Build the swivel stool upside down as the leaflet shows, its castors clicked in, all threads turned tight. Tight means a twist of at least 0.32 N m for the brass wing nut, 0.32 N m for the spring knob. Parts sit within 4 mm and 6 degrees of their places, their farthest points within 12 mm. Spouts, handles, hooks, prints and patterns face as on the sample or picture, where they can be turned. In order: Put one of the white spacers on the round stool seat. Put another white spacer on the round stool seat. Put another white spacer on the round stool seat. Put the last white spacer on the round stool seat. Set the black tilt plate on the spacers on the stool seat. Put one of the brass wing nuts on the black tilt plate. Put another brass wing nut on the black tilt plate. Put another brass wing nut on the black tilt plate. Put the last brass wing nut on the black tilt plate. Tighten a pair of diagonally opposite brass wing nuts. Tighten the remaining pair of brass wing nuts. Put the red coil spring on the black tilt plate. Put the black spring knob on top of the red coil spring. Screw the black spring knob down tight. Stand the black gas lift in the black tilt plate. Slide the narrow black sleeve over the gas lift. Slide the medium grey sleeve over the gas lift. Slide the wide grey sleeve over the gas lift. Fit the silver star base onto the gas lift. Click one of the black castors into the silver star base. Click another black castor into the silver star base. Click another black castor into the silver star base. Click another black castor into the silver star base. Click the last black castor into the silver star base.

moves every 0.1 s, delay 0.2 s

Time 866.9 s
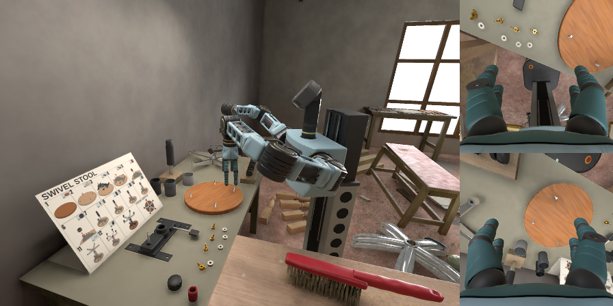C520 R504605556500600500511500401112t519434631i519566631m481566631r481434631e556565611 L506605468500600500489500599112t519566631i519434631m481434631r481566631e540562401

R501499499 L501500499
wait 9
R501498500 L501497500
R501492500e500492500 L501492500e500493500
R501484500e499484500 L501484500e500485500
R501475499e499475499 L501475499e500476500
R502468499e499471499 L502468499e500472501
R502466499e499470499 L501466499e500471501
R501468499e499470499 L501468499e500471501
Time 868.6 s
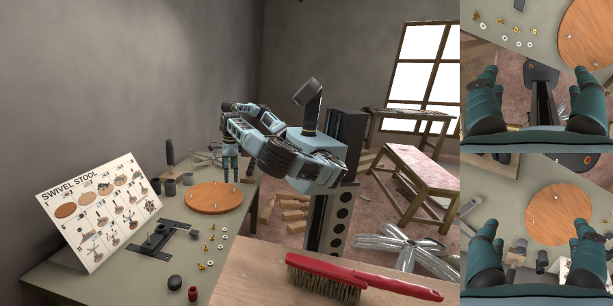C520 R504601557500600500511500401112t519434631i519566631m481566631r481434631e556561611 L506601468500600500489500599112t519566631i519434631m481434631r481566631e540558401

R501470499e499471499 L501471499e500472500
R501472499e499472499 L501472499e500473500
R501472499e499473499 L501473499e500474500
R501473500e499473499 L501473500e499474500
R501473500e499472500 L501473500e499473500
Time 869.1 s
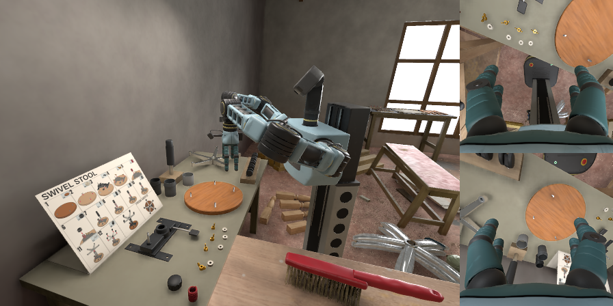C520 R504588556500600500511500401112t519434631i519566631m481566631r481434631e556549611 L506589468500600500489500599112t519566631i519434631m481434631r481566631e540547401

R501471500e499470500 L501471500e499471500
R501471499e499470500 L501472499e500471500
R501475499e499472500 L502476499e500473499
R501483499e499479500 L502483499e500480499
hold
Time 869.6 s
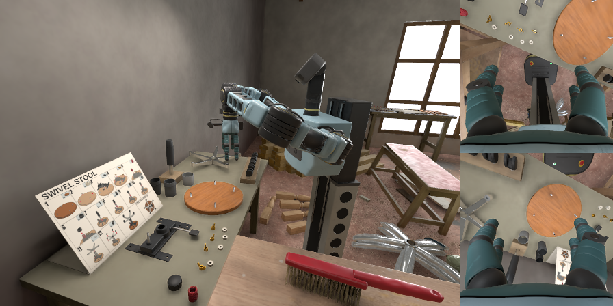C520 R504577557500600500511500401112t519434631i519566631m481566631r481434631e556538611 L506578468500600500489500599112t519566631i519434631m481434631r481566631e540536401

hold
hold
hold
L501499499
B504493495
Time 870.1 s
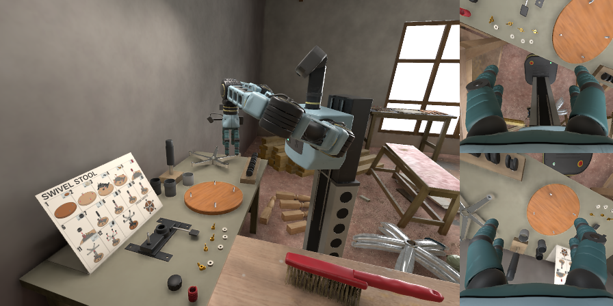C520 R504573557500600500511500401112t519434631i519566631m481566631r481434631e556533611 L506574468500600500489500599112t519566631i519434631m481434631r481566631e540531401

B510480486
R500500502 B517467477
B523456470
B526449465
B527447464
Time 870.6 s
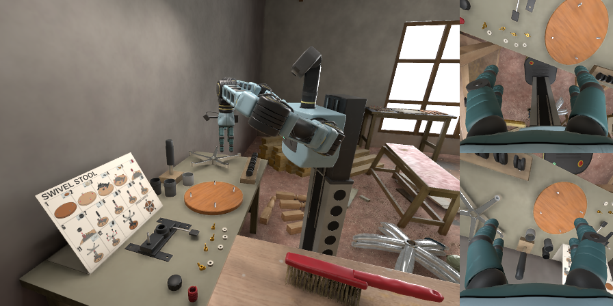C520 R502573569500600500506500400112t519434631i519566631m481566631r481434631e555533619 L499574481500600501494499600112t519566631i519434631m481434631r481566631e532531410

B525450465
B522457470
B517467477
B510480486
hold
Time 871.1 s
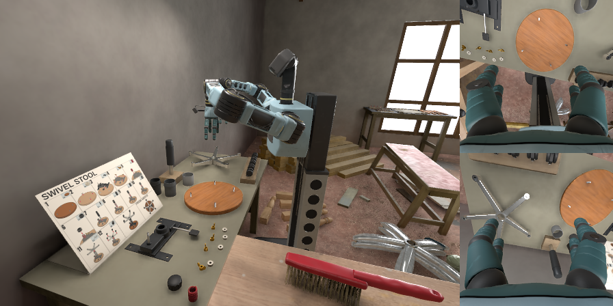C520 R496574608500600499494499400112t519434631i519566631m481566631r481434631e556533650 L483574520500600500506500600112t519566631i519434631m481434631r481566631e507531444

hold
hold
hold
hold
hold
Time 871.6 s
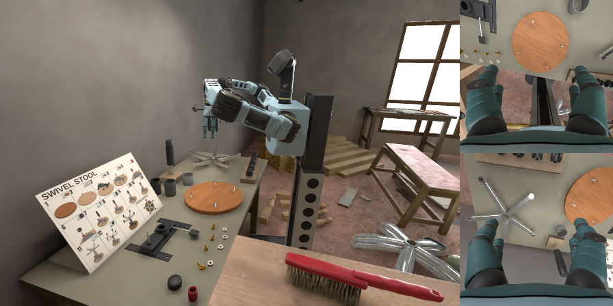C520 R497573610500600500492500400112t519434631i519566631m481566631r481434631e557533655 L482573523500600500508500600112t519566631i519434631m481434631r481566631e503531451

hold
hold
hold
hold
hold
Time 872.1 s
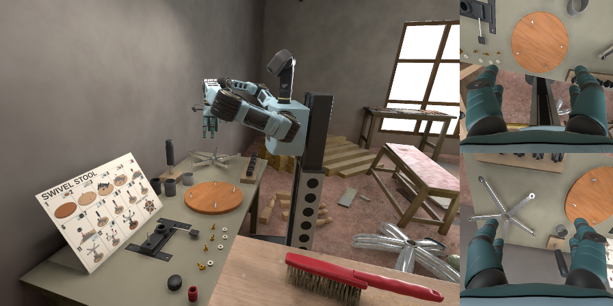C520 R496573611500600500492500400112t519434631i519566631m481566631r481434631e557533656 L482574524500600500508500600112t519566631i519434631m481434631r481566631e503531452

L503503495500499500500t500499500i500501500m500501500r500499500
L505508488500497500500t500494502i500509503m500509503r500491503
L509518478500495500500t500496500i500504500m500504500r500496500
L512528470500492500500t500490503i500515504m500515504r500485504
L514537466500491500500t500498499i500501499m500501499r500499499
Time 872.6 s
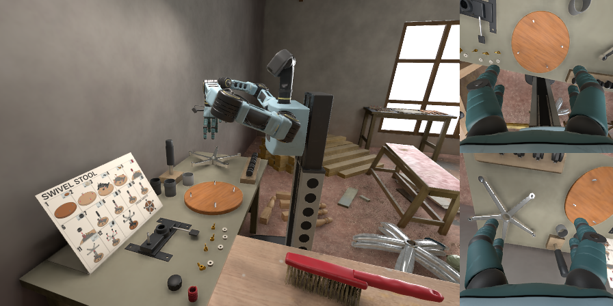C520 R496573612500600500492500400112t519434631i519566631m481566631r481434631e557533656 L482575523500600500506500600109t519563632i519438632m481438632r481562632e503531450

L515542464500490500500t500498498i500500498m500500498r500499498
L515545464500489500500t500500498i500498497m500498497
L515547464500489500500t500496499i500506498m500506498r500494498
L515547465500489500500t500495500i500504499m500504499r500496499
L515548466500489500500t500494500i500505500m500505500r500495500
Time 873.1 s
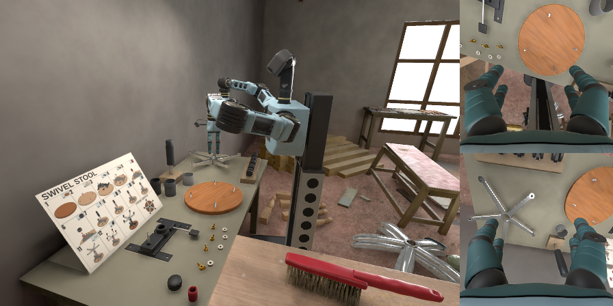C520 R496573611500600500492500400112t519434631i519566631m481566631r481434631e557533656 L487590509500600500493500600099t519558631i519442631m481442631r481557631e507538437

L515548466500489499500t500495500i500506500m500506500r500494500e523520472
L515548467500489500500t500495500r500494500
L515548467500489500500t500495500i500505500m500505500r500494500
L515548467499489500500t500492497i500506500m500506500r500494500
L514548467499489500500t500495498i500506498m500506498r500494497
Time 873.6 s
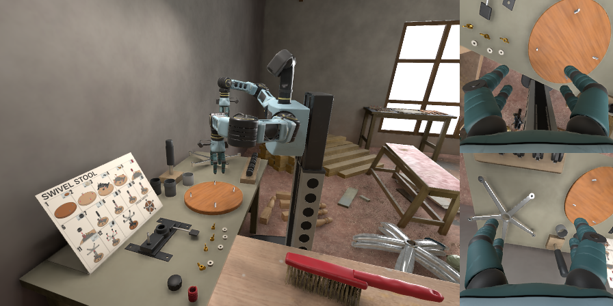C520 R496573611500600500492500400112t519434631i519566631m481566631r481434631e557533656 L492610496500600501478499597082t519549631i519451631m481451631r481549631e516547424

L514548468499489500500t500493492i500510490m500510490r500489488
L514549468500489500500t500495491i500506491m500506491r500494491
L514549468500489500500t500488486i500513485m500513485r500488485
L514549468500489500500t500494493i500505493m500505493r500495493
L514549469500489500500t500494494i500510490m500510490r500494493
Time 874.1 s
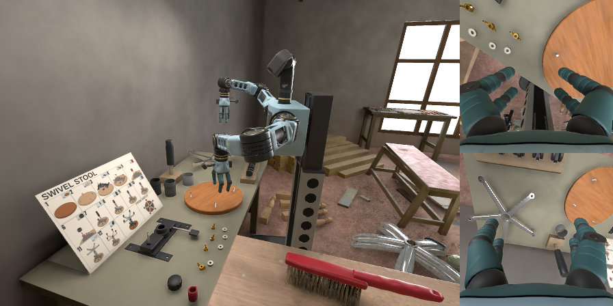C520 R496573611500600500492500400112t519434631i519566631m481566631r481434631e557533656 L497630483500600500463500593060t519538622i519462623m481462623r481537622e527555416

L513549469500489501500t500495495i500505494m500505494r500495495
L513549469499489501500
L513549469499489501500t500496497i500503497m500503497r500496497e513508496
L513546471499490500500t500497497i500502497m500502497r500497497e508504497
L511538477500492500500t500497498i500503498m500503498e506504498
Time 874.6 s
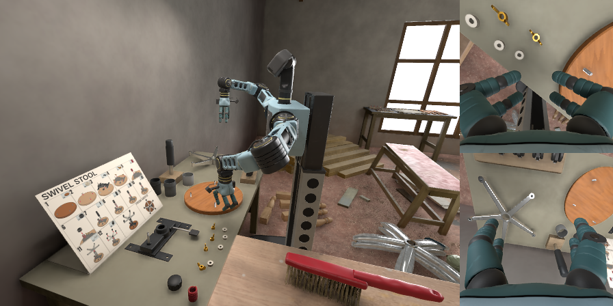C520 R496573611500600500492500400112t519434631i519566631m481566631r481434631e557533656 L502650470500600500449500586039t519527612i519472612m481472612r481528612e536561411

L508528483500494500500i500503498m500503498r500497497
L506518491t500497499i500505498m500505498r500495498
L504512497t500493496i500511494m500511494r500489495
L504508500t500500499i500499500m500499500r500499500
L503506501t500502501i500497501m500497501r500503501
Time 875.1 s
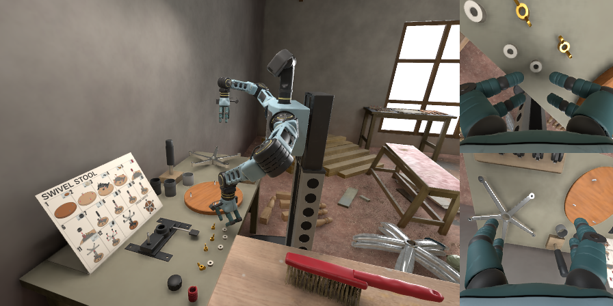C520 R496573611500600500492500400112t519434631i519566631m481566631r481434631e557533656 L505663463500600500441500581029t519523609i519477609m481477609r481523609e539563410

hold
L501502501
hold
hold
hold
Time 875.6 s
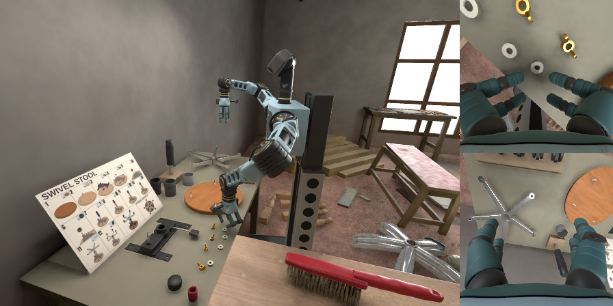C520 R496573611500600500492500400112t519434631i519566631m481566631r481434631e557533656 L506665463500600500441500581031t519524609i519477609m481477609r481523609e538564411

L501503500
L501507500
L501512500
L501515501
L501515501
L501513500
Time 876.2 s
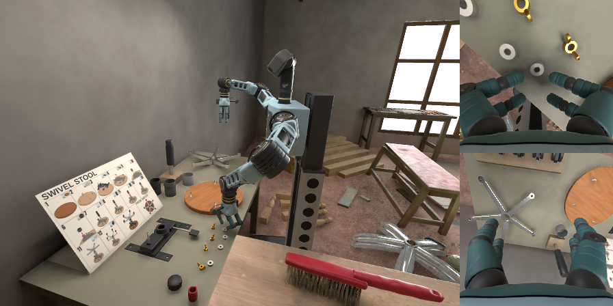C520 R496573611500600500492500400112t519434631i519566631m481566631r481434631e557533656 L506667463500600500441500581031t519524609i519477609m481477609r481524609e537565411

L501511500
L501509500
L501506500
hold
hold
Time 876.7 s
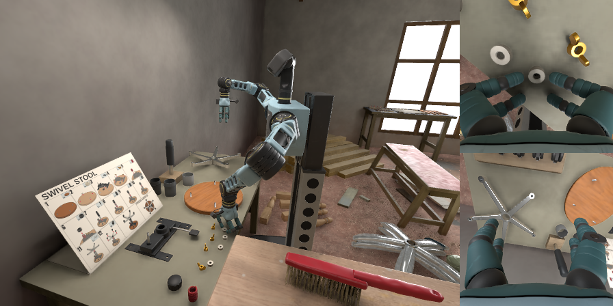C520 R496573611500600500492500400112t519434631i519566631m481566631r481434631e557533656 L506672463500600500441500581031t519524609i519477609m481477609r481524609e534567413

hold
Lt500495500i500505500m500505500r500495500
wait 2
Lt500496501i500504501m500504501r500496501
Lt500496501i500504501m500504501r500496501
Lt500496501i500504501m500504501r500496501
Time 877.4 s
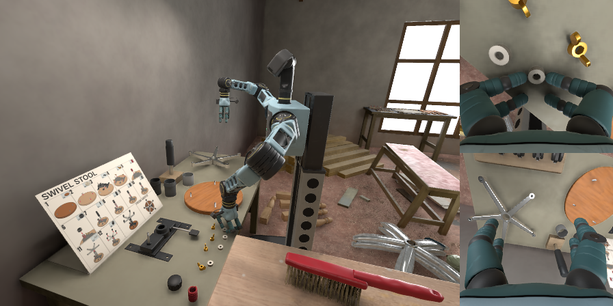C520 R496573611500600500492500400112t519434631i519566631m481566631r481434631e557533656 L506673463500600500441500581021t519518608i519481608m481481608r481519608e534567413

Lt500501500i500499500m500505500r500495500
Lt500501500i500499500m500505500r500495500
Lm500505500r500495500
Lm500505500r500495500
Lm500505500r500495500
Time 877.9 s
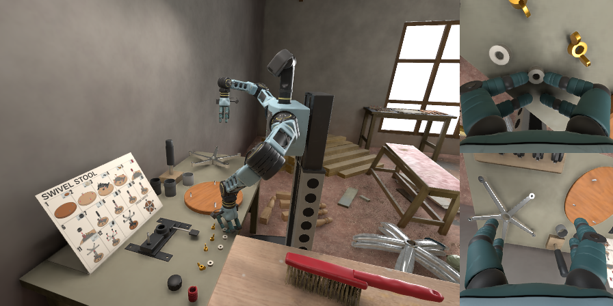C520 R496573611500600500492500400112t519434631i519566631m481566631r481434631e557533656 L506673463500600500441500581018t519516609i519483609m481488609r481512609e534567413

Lm500505500r500495500
Lm500505500r500495500
Lt500499500i500502499m500501499r500499499
Lt500497499i500505498m500502497r500498497
Lt500497498i500505497
Lt500497498m500504497r500497497
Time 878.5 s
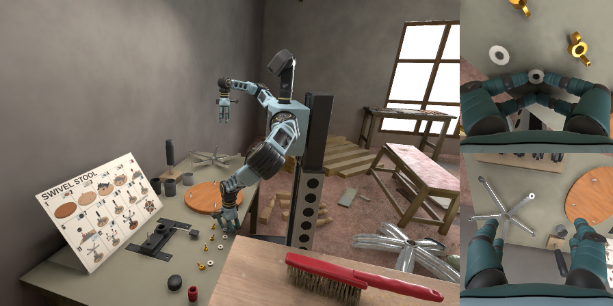C520 R496573611500600500492500400112t519434631i519566631m481566631r481434631e557533656 L506673463500600500441500581018t519516609i519482609m481494609r481506609e534567413

Lt500497499i500505498m500503498r500497498
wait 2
L500496500
L500490501
L499484505500502500500
L499480511500504500500
L497477522500507500500
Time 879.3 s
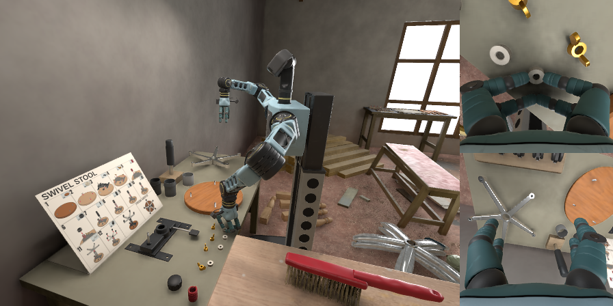C520 R496573611500600500492500400112t519434631i519566631m481566631r481434631e557533656 L506672463500600500441500581015t519515609i519484609m481494608r481506608e534567413

L494475534500509500500
L491473548500512500500
L489472559500515500500
L488473568500517500500
L488474572500518500500
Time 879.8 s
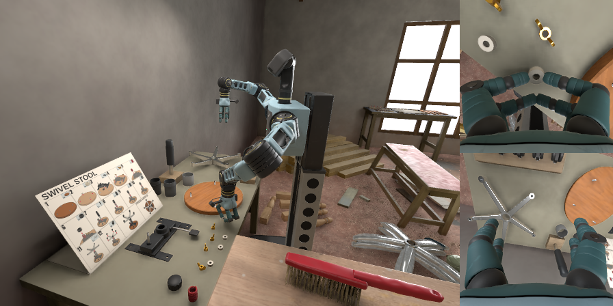C520 R496573611500600500492500400112t519434631i519566631m481566631r481434631e557533656 L504663473500600500449500586015t519515609i519484609m481494608r481506608e530566415

L487477574501518500500
L487479575501517500500
L487482576501517500500
L487485576501518500500
L487488577501518500500
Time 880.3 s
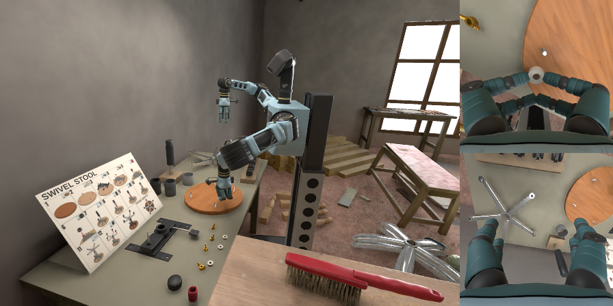C520 R496573611500600500492500400112t519434631i519566631m481566631r481434631e557533656 L499653501500600499471501596015t519515609i519484609m481494608r481506608e510568432

L487491577501518501500e472502572
L487494578501518501500e479503573
L487497576501517501500
L488501571501516500500
L489504562501514500500
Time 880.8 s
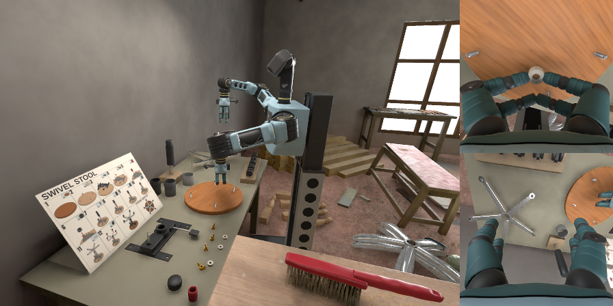C520 R496573611500600500492500400112t519434631i519566631m481566631r481434631e557533656 L494649532500600499495501600015t519515609i519484609m481494608r481506608e497570459

L491505547501511501500
L494505531502508501500
L498506516
L500507506
L502507501
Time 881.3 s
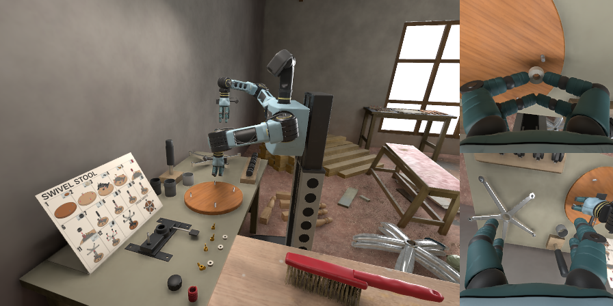C520 R496573612500600500492500400112t519434631i519566631m481566631r481434631e557533655 L490650555501600499513501599015t519515609i519484609m481494608r481506608e496573483

L502506499
L502504499
L502503499
hold
hold
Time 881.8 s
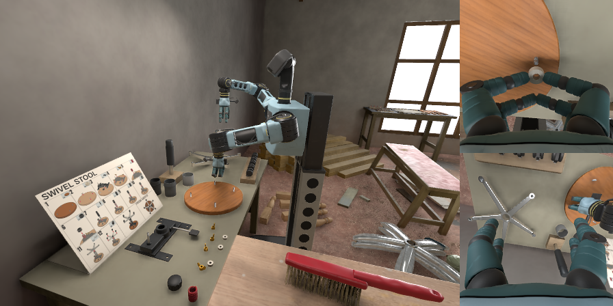C520 R496573612500600500492500400112t519434631i519566631m481566631r481434631e557533656 L490652557500600500515500599015t519515609i519484609m481494608r481506608e497574484

hold
hold
hold
L501499498
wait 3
L501499499
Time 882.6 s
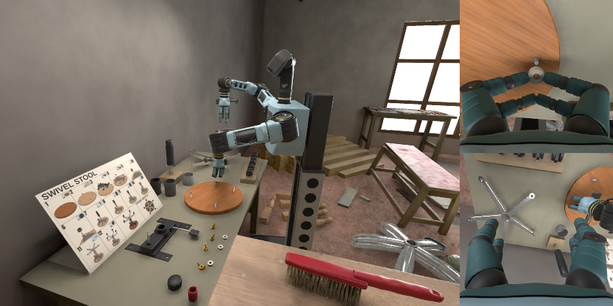C520 R496573612500600500492500400112t519434631i519566631m481566631r481434631e557533656 L490653557500600500515500599015t519515609i519484609m481494608r481506608e497574484

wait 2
L499504499
L498509500
L497514500
L497517500
L498516500
L500514499
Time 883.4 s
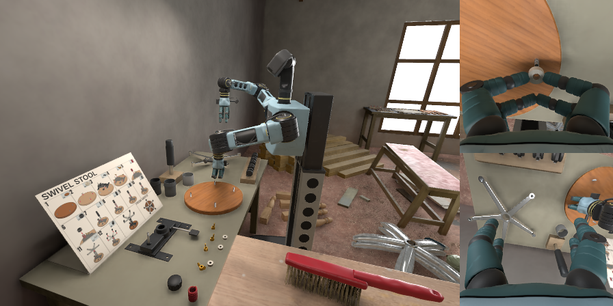C520 R496573612500600500492500400112t519434631i519566631m481566631r481434631e557533656 L490655557500600500515500599015t519515609i519484609m481494608r481506608e497575485

L500514499
L501515499
L501516499
L501515499
L501510500
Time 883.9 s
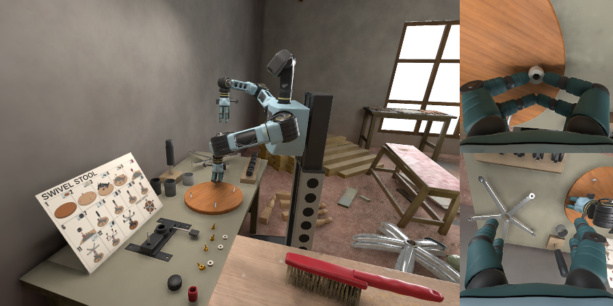C520 R496573612500600500492500400112t519434631i519566631m481566631r481434631e557533656 L489661557500600500515500599015t519515609i519484609m481494608r481506608e499578486

hold
L501502499
hold
hold
hold
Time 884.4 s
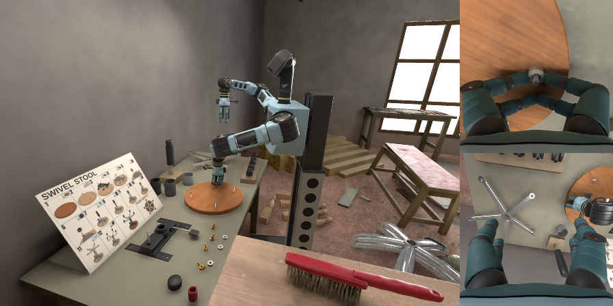C520 R496573612500600500492500400112t519434631i519566631m481566631r481434631e557533656 L489665557500600500515500599015t519515609i519484609m481494608r481506608e500580487

Lt500498499i500502499m500501499r500498499
Lt500500501i500500501m500500501r500500501
Lt500502500i500498500m500498500r500502500
Lt500504500i500496500m500496500r500504500
Lt500509500i500492500m500486500r500514500
Lm500486501r500514501
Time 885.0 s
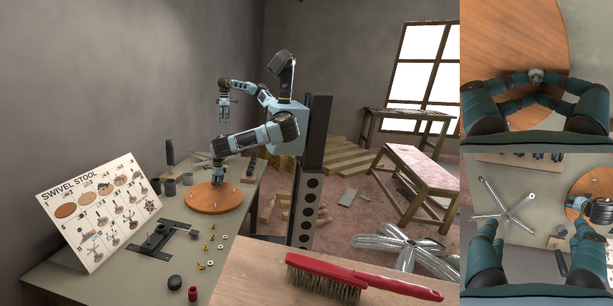C520 R496573612500600500492500400112t519434631i519566631m481566631r481434631e557533656 L489666557500600500515500599017t519516609i519483610m481493608r481507608e500581487

Lt500503500i500498500
hold
L501496499
L501491499m500499500r500501500
L501482498m500499500
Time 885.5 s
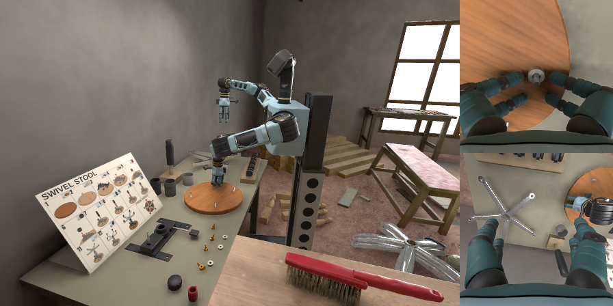C520 R496573612500600500492500400112t519434631i519566631m481566631r481434631e557533656 L489666557500600500515500599031t519524609i519477610m481479609r481521609e500581487

L501473496
L503470485500499500500
L506474468499498500500
L509480449499496500500
L512486434500495500500
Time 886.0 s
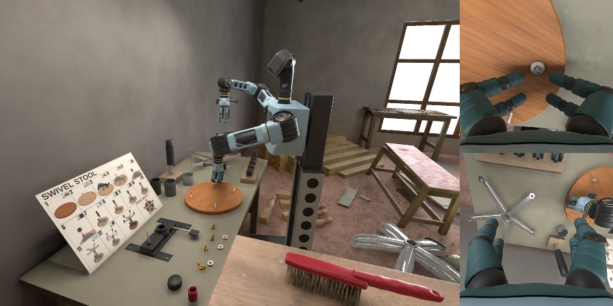C520 R496573612500600500492500400112t519434631i519566631m481566631r481434631e557533656 L489659556500600501515499599030t519523609i519477609m481477609r481522609e498577484

L513491426500495500500r500501500
L515494422500495499500
L515496421499495499500
L516498421499495499500
L516499421499495499500
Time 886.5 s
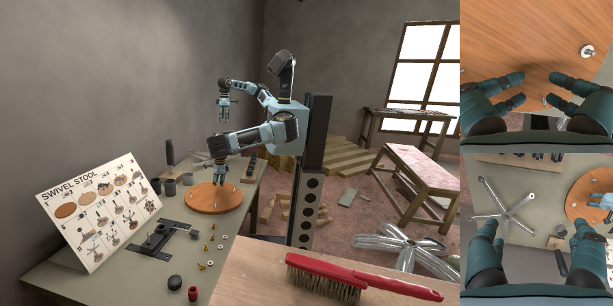C520 R496573611500600500492500400112t519434631i519566631m481566631r481434631e557533656 L493653532499600501509499600030t519523609i519477609m481477609r481523609e497571460

L516501421499495499500e539486433
L516503421499494499500i500499500m500499500e546486436
L515504421499494499500e553488441
L515507422499494500500e559490446
L515508422499495500500e563490453
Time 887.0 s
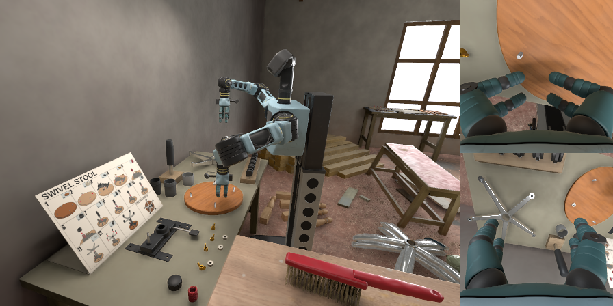C520 R496573611500600500492500400112t519434631i519566631m481566631r481434631e557533656 L498652501499600501502499600030t519523609i519477609m481477609r481523609e510566432

L516511422499495500500
L515514422499495500500
L515516427499495499500
L514517434499495500500
L511516447499496500500
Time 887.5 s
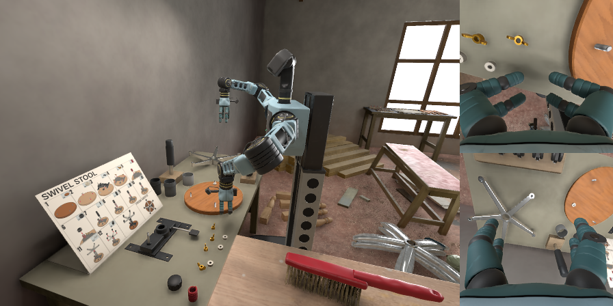C520 R496573611500600500492500400112t519434631i519566631m481566631r481434631e557533656 L503656470499600501495499600031t519523609i519476610m481476609r481523609e535562412

L508513461
L506511475
L505509487
L504508495
L504506499500499500500
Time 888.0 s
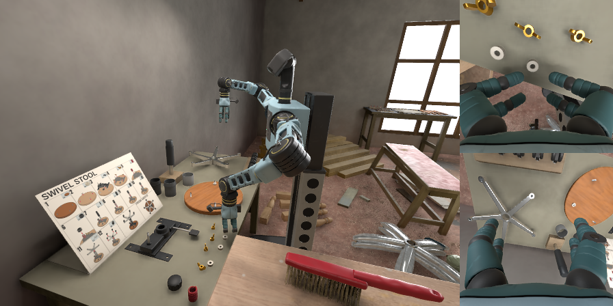C520 R496573611500600500492500400112t519434631i519566631m481566631r481434631e557533656 L506662450500600500490500599031t519523609i519476610m481476609r481523609e550561407

L503504501
L502503501
hold
hold
hold
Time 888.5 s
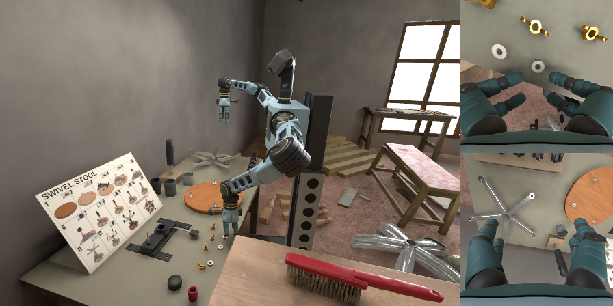C520 R496573611500600500492500400112t519434631i519566631m481566631r481434631e557533656 L508665448500600500489500599031t519523609i519476610m481476609r481523609e550561407

hold
hold
hold
L501499501
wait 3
L500503501
L500507501
L500513501
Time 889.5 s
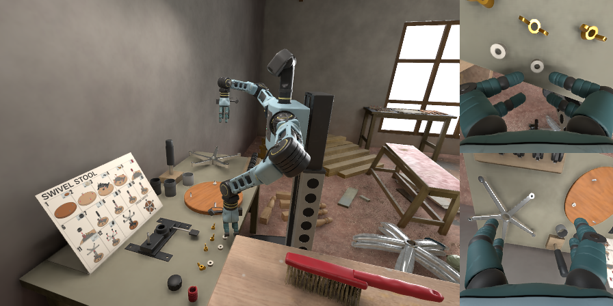C520 R496573611500600500492500400112t519434631i519566631m481566631r481434631e557533656 L508665449500600500489500599031t519523609i519476610m481476609r481523609e550561407

L501516501
L501516501
L501513500t500495500i500505500m500505500r500495500
L501511500
L501509500t500495500i500505500m500505500r500495500
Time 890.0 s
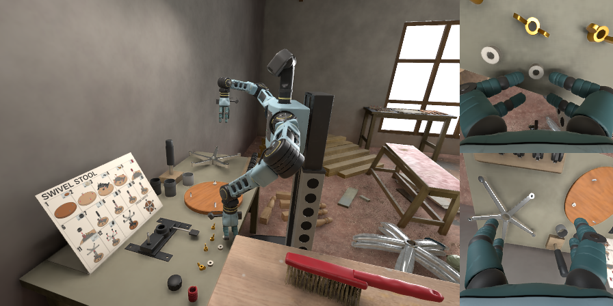C520 R496573611500600500492500400112t519434631i519566631m481566631r481434631e557533656 L507670449500600500489500599030t519523609i519477610m481477609r481523609e546562408

Lt500495500i500505500m500505500r500495500
Lt500495500i500505500m500505500r500495500
Lt500497500i500503500m500505500r500495500
Lt500501500i500499500m500505500r500495500
Lm500505500r500495500
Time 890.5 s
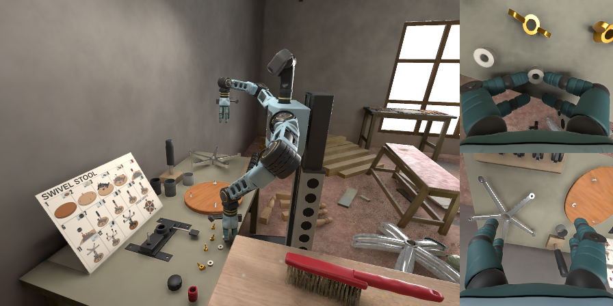C520 R496573611500600500492500400112t519434631i519566631m481566631r481434631e557533656 L507672449500600500489500599017t519516609i519483609m481484609r481515609e544563409

Lm500505500r500495500
L501498500m500505500r500495500
L501493500m500505500r500495500
L501488504m500505500r500495500
L502483511t500498499i500502499m500501499r500499499
